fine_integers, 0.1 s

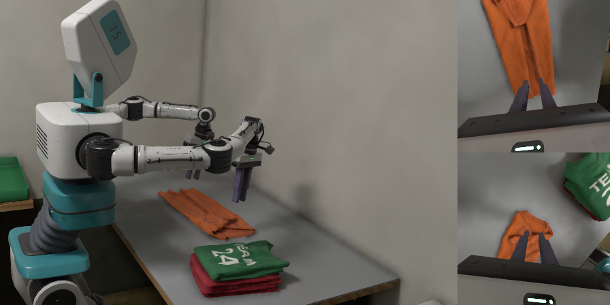R 554 -156 136, -11 -2 -99, -94 -32 11, 27. L 539 174 112, -17 3 -98, -98 -1 17, 27. Base. Camera -310 -1442 725, 51 82 -27, 86 -51 8
55371,-15624,13597,24834,-17874,-1240,2712,53864,17388,11196,21499,-21404,-2228,2652,0,0,0

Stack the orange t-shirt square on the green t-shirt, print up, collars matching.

55360,-15595,13607,24839,-17863,-1247,2712,53862,17387,11196,21512,-21407,-2221,2652,0,-2,-623
